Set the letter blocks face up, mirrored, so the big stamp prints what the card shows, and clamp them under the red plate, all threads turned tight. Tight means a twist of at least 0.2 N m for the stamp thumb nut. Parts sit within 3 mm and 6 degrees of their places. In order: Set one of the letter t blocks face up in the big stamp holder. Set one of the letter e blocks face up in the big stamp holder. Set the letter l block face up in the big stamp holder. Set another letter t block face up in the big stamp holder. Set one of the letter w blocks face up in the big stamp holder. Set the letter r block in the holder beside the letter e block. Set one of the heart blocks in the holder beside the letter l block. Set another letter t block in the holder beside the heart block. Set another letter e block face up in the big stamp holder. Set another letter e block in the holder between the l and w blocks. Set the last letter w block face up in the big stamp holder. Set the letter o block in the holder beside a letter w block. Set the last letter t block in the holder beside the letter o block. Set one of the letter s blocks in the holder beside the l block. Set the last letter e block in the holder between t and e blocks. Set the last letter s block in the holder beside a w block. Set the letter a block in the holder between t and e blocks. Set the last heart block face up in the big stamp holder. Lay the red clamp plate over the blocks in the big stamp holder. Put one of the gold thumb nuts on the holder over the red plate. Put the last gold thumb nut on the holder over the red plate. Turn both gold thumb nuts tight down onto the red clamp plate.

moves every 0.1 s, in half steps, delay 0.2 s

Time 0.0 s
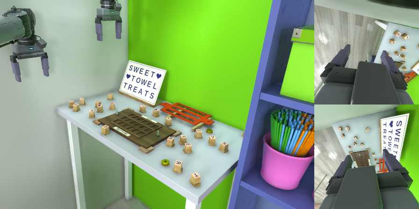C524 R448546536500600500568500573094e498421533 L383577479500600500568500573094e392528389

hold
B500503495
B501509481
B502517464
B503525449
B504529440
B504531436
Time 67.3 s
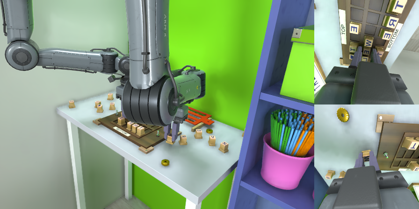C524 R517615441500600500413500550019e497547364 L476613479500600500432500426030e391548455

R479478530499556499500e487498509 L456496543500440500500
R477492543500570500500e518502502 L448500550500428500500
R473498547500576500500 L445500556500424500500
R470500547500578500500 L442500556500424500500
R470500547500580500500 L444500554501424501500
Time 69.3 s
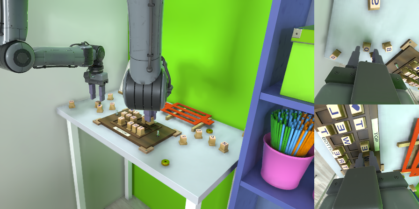C524 R498614472500600500568500573019e496548383 L435613518500600500592500461040e391546441

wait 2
R499502499 L500504500500502500500
R499504499 L500512500500504500500
R501508499 L500520500500504500500
R503510500 L500526500
R500510500 L500522500
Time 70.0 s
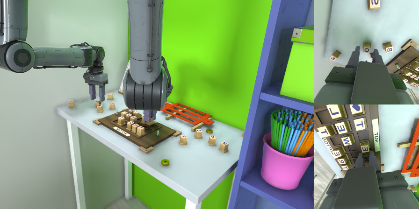C524 R498614472500600500568500573019e496548383 L435615518500600500592500460040e391546441

R499508499 L500514500
hold
R500504500
hold
L500500500
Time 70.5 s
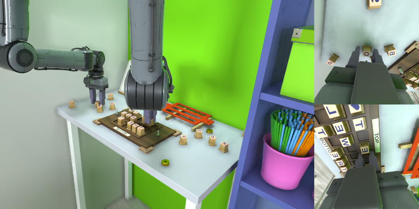C524 R498616472500600500568500574019e497548383 L435619518500600500591500459040e392546441

R500500500
hold
hold
hold
R500500500500500500511 L500500500500500500460
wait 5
L500498500
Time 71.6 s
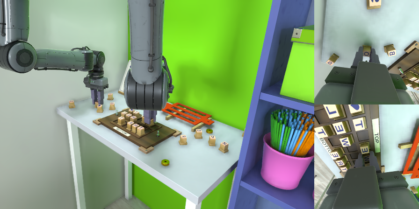C524 R498616472500600500568500573027e497548383 L435619518500600500591500459020e392546441

R500488500 L500482500
R500472500 L500462500
R509468498501504501500 L503446497500498500500
R523474498501508501510 L509436492500494500500
R547484495501518501500 L521452478500486500500
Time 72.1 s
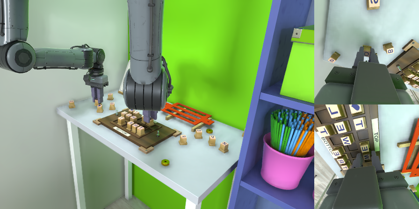C524 R498613472500600500568500573030e496548382 L435615518500600500591500459019e391546441

R568494494501528501500 L535478467500476500500
R584500491501532501500 L547494457500470500500
R592500491504534502500 L552500453500466500500
R592500491504536502500 L552500450500464500500
R591500492504536502500 L552500450499464499500
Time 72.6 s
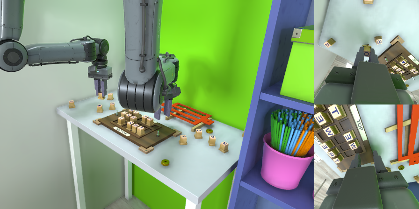C524 R512610470498600501581501559040e494548382 L442605511500600500597500475019e384545443

R592500494506536500500 L553500451499464499500
R592500491506536500500 L553500451500462500500
R592498491507536502500 L552500450500462500500
R592498491507536502500 L552500450500464500500
R592500491506536500500 L554500450499464499500
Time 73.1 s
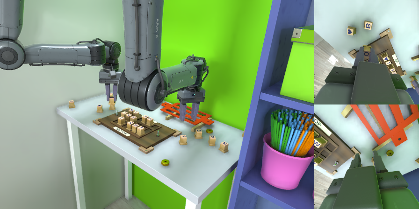C524 R538610468498600507596500528040e495548386 L457605498500600500599500510019e381546451

R594500493507536499500 L553500451499464499500
R592500491507536499500 L553500448500464500500
R592500491506536497500 L552500450500464500500
R592498491504536499500 L553500451499464499500
R592498491504536499500 L554500450499464499500
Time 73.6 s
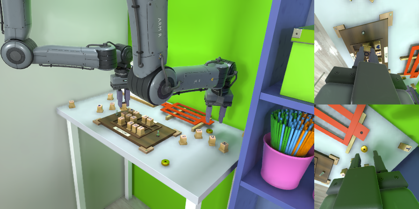C524 R563610465500599514600501494040e500547394 L471606484499600500590500544019e388547460

R590500491506534497500 L547500454500466500500
R585500492504532496500 L540500461500470500500
R567504493503526497500 L527510473500480500500
R547508495501518499500 L516524485500490500500
R523516495501510499500 L505534493
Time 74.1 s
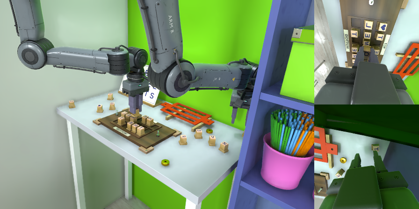C524 R588610463507598518592500461040e512544400 L484606471500600500571500570019e400548463

R507522499 L500536497
R497520500 L499526499
R499508501 L499514501
hold
hold
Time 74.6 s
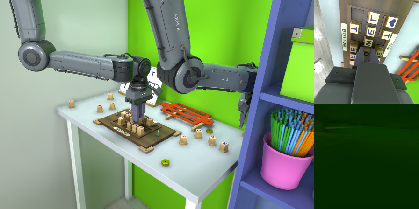C524 R595614462510598518588500453040e517542402 L486613469500600500568500573019e403548455

L500500500
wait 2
R500506500
R500512500 L499502499
R501518501 L499506499
R501522501 L499510499
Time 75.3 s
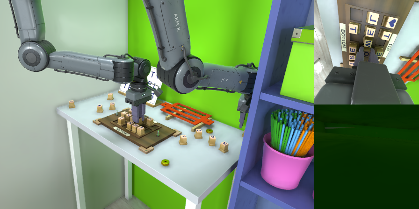C524 R595614462510598518588500453040e517542402 L486614469500600500568500573019e403548455

R500520500 L500508500
R500514500 L500506500
L500506500
R500502500 L500502500
hold
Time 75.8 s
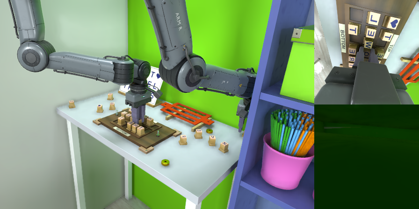C524 R595619463510598518588500453040e518541402 L486616469500600500568500573019e403548453

hold
R500500500500500500460 L500502500500500500511
hold
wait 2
L500500500
hold
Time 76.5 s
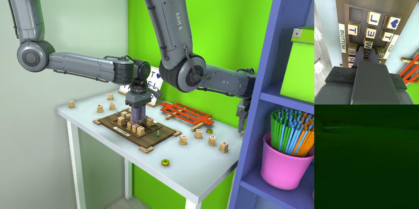C524 R595620463510598518588500453040e518541402 L486616469500600500568500573029e403548453

hold
hold
R500498500 L500498500
R500482500 L500486500
R500462500 L500470500
R493444501500498500500 L493468507
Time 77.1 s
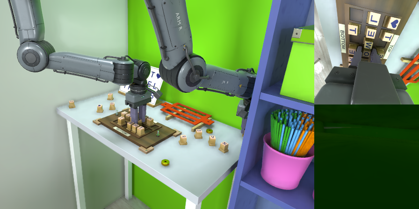C524 R595619463510598518588500453019e518541402 L486616469500600500568500573030e403548453

R482436501500494500500 L480474513500502500510
R455454501501484501500 L458486522501504501500
R429478503501474501500 L439496531501506501500
R408494500500468500500 L426500541501508504500
R398500501500464500500 L423500544501510504500
